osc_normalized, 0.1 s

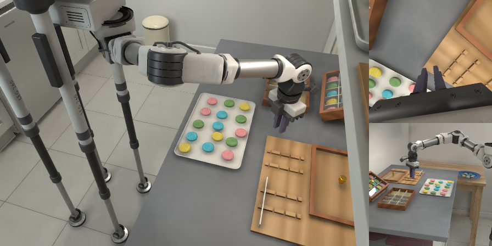R 806 -30 69, 0 0 -100, 74 -67 0, 16. Base. Camera 738 -783 758, -24 68 -69, 95 31 -2

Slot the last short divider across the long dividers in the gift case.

[-0.005, -0.134, 0.001, -0.001, 0.005, 0.107, 0.70, 0.000, 0.000, 0.000]
